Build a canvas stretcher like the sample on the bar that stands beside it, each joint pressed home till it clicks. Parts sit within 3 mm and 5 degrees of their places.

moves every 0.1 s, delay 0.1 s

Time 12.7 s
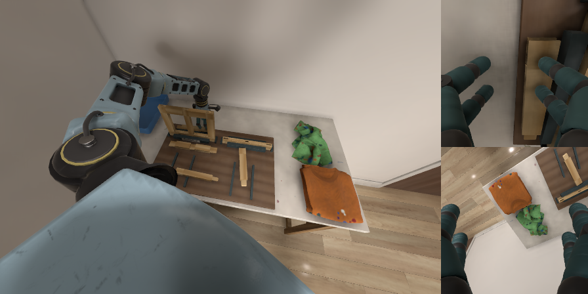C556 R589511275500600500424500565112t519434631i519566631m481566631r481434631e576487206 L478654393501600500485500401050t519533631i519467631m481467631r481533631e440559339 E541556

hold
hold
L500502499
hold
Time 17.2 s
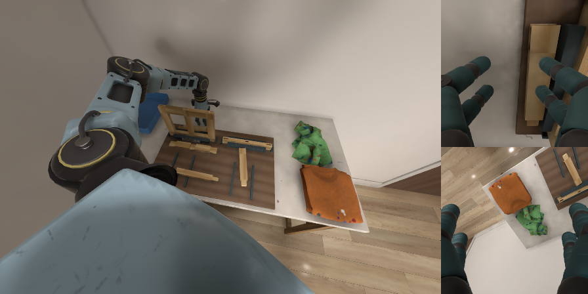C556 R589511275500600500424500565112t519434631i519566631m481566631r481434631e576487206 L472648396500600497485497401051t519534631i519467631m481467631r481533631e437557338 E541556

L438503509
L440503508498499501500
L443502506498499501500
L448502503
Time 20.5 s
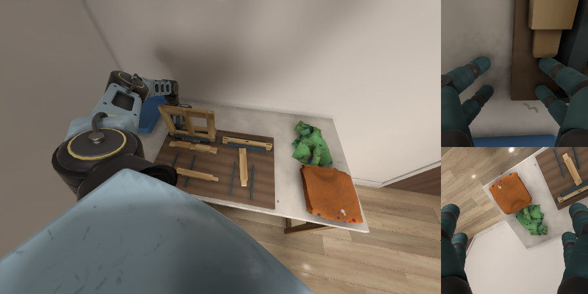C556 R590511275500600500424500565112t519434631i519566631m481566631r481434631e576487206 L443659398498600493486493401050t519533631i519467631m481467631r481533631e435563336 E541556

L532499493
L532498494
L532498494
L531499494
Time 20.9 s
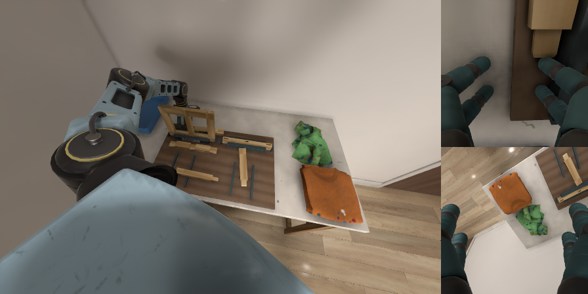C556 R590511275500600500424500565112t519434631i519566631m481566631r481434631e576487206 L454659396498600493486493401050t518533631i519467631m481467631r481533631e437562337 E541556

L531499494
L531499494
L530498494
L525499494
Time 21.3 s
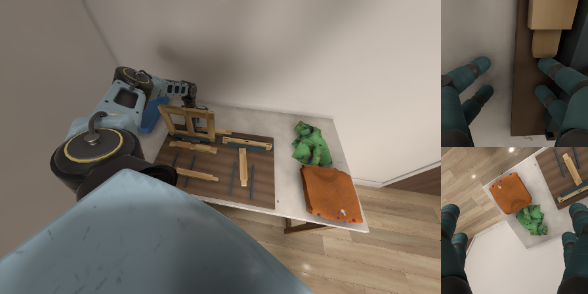C556 R590511275500600500424500565112t519434631i519566631m481566631r481434631e576487206 L464659395498600493486493401050t518533631i519467631m481467631r481533631e441562338 E541556

L518498495
L510494497
L504488498
L506482498e497488500
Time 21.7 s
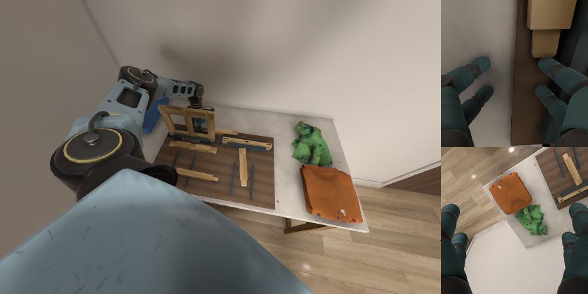C556 R589511275500600500424500565112t519434631i519566631m481566631r481434631e576487205 L470657394498600493486493401050t519533631i519467631m481467631r481533631e442562339 E541556

L514478496501500499500e498486502
L531479493501499499500
L545483491502498499500
L555487490503497499500
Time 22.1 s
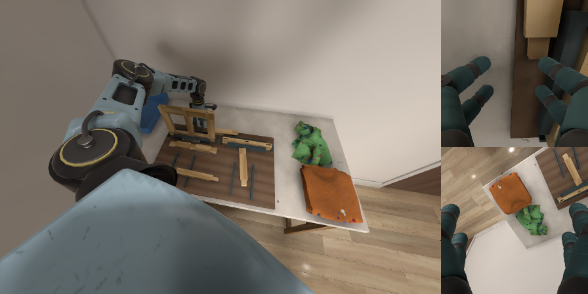C556 R590511275500600500424500565112t519434631i519566631m481566631r481434631e576487206 L479651393499600495487495401050t518533631i519467631m481467631r481533631e443557340 E541556

L558489489503497499500
L556489488
L551490486502498499500e526496504
L539492486e523495504
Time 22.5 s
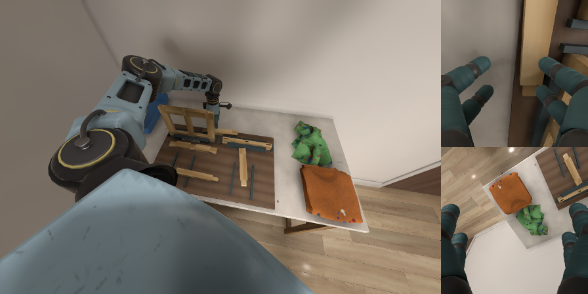C556 R589511275500600500424500565112t519434631i519566631m481566631r481434631e576487205 L496648390500600497490497401050t519533631i519467631m481467631r481533631e451556341 E541556

L527494488e515497502
L514496492e509498501
Le504499500
L501499498
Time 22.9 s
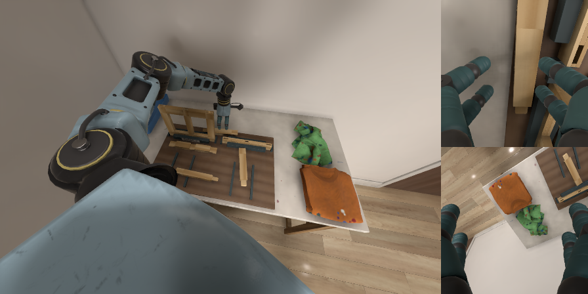C556 R589511275500600500424500565112t519434631i519566631m481566631r481434631e576487206 L505646386500600498490498400050t519533631i519467631m481467631r481533631e454555342 E541556

hold
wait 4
L499499499
hold
hold
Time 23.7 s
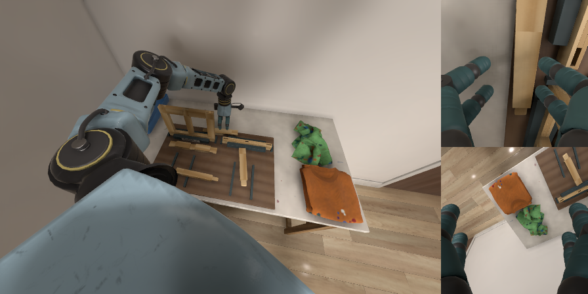C556 R589511275500600500424500565112t519434631i519566631m481566631r481434631e576487206 L505646386501600498490498400050t519533631i519467631m481467631r481533631e454555342 E541556

hold
L499506494500501501500
L498514490500502501500
L498523488
L498526490501502500500
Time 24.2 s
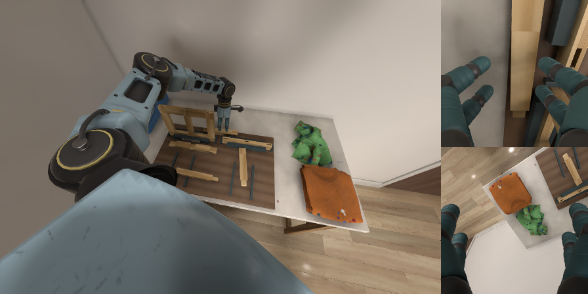C556 R589511275500600500424500565112t519434631i519566631m481566631r481434631e576487206 L505650384500600498489498401050t519533631i519467631m481467631r481533631e454556342 E541556

L499524493
L499518496
hold
hold
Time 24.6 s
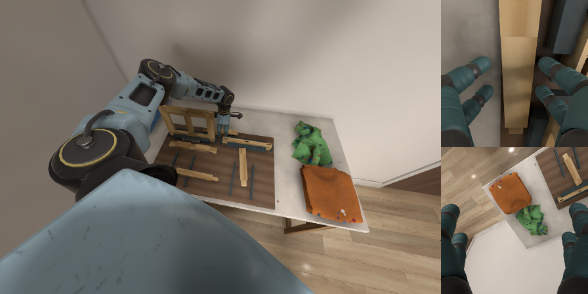C556 R589511275500600500424500565112t519434631i519566631m481566631r481434631e576487206 L504657383500600499488499401050t519533631i519467631m481467631r481533631e456560341 E541556

L500500499500500500500
hold
hold
Lt500494500i500506500m500506500r500494500
L500500499t500488500i500512500m500512500r500488500
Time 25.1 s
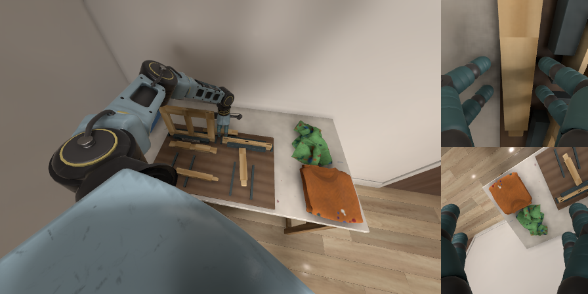C556 R589511275500600500424500565112t519434631i519566631m481566631r481434631e576487206 L504658383500600498488498401049t519533631i519467631m481467631r481533631e456560341 E541556

Lt500488500i500512500m500512500r500488500
Lt500496499i500507498m500507498r500494498
Lt500486495i500523492m500522492r500478492
Lt500476489i500537480m500536481r500463481
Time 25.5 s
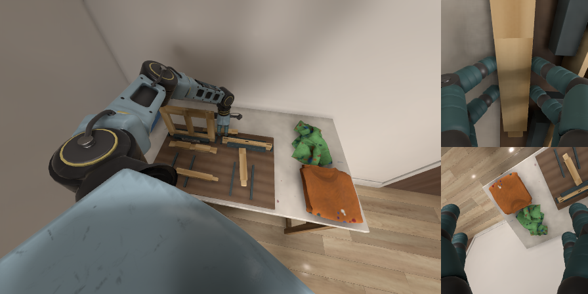C556 R589511275500600500424500565112t519434631i519566631m481566631r481434631e576487206 L504658383500600498488498401031t518523631i519476631m481477631r481524631e456560341 E541556

L500495498t500468483i500545470m500545471r500455471
L500490498i500546469m500545470r500455470
L500481500500504502500r500455470
L501475501499509505500m500545469
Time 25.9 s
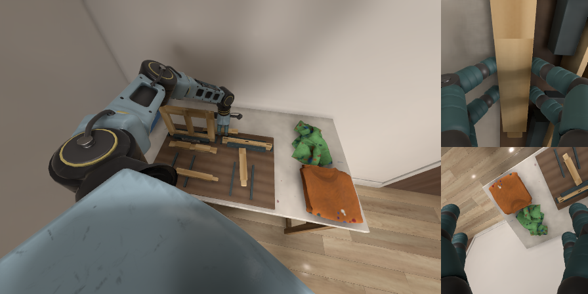C556 R589511275500600500424500565112t519434631i519566631m481566631r481434631e576487206 L505656383500600499488499401027t518521630i519478631m481478630r481521630e455559341 E541556

L503471504498517511500
L505470505497524515500
L505472505496530519500
L506475503495533522500e545495496
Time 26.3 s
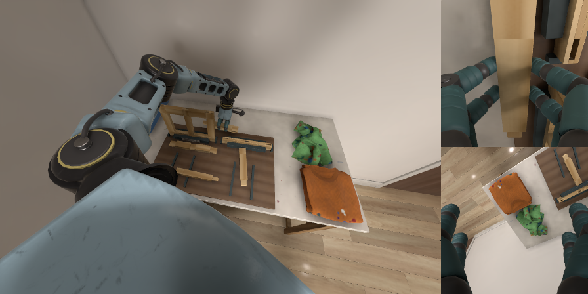C556 R589511275500600500424500565112t519434631i519566631m481566631r481434631e576487206 L505647385487599498468493406027t518521630i519478631m481478630r481521630e462556342 E541556

L506479500495534524500
L507481499496534525500
L508483496496534525500e540506489
L509485494496533525500
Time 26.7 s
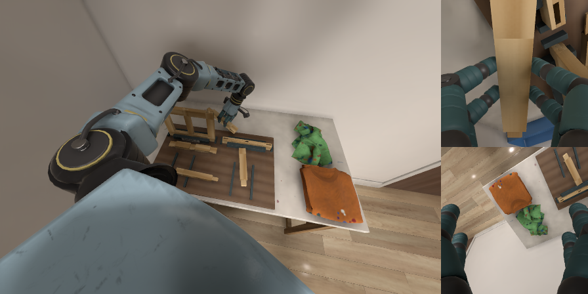C556 R589511275500600500424500565112t519434631i519566631m481566631r481434631e576487205 L507640386460592503437475426027t518521630i519478631m481478630r481521630e476556340 E541556

L509488492496533526500
L510489491496532527500e532513485
L511490489496532528500e531512484
L512491487496531528500
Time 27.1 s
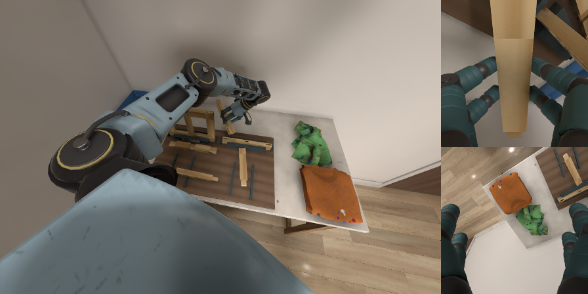C556 R589511275500600500424500565112t519434631i519566631m481566631r481434631e576487205 L509635384438576519425450456027t518521630i519478631m481478630r481521630e487559335 E541556

L514492485495530528500
L516492483495530528500
L518492481494529529500
L520492479494529529500e522512482
